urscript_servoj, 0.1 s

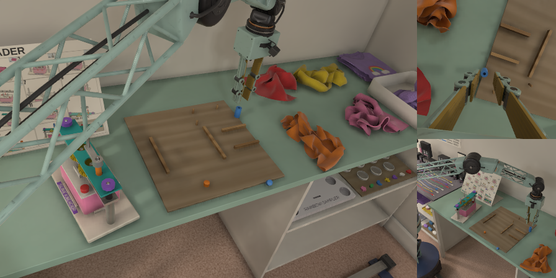R joints 6 71 41 0 70 114, 1097 -112 111, -3 0 -100, -87 50 3, 37. Torso joints 165. Base. Camera 78 -310 780, 72 20 -66, 39 -91 14
servoj([0.1049, 1.2401, 0.7097, -0.0003, 1.2218, 1.9871])
rq_move(202)
set_torso([0.165])
set_base([0.000, 0.000, 0.0000])

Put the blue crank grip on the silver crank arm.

servoj([0.1037, 1.2465, 0.7414, -0.0033, 1.1566, 1.9892])
set_base([0.000, 0.000, -0.0002])
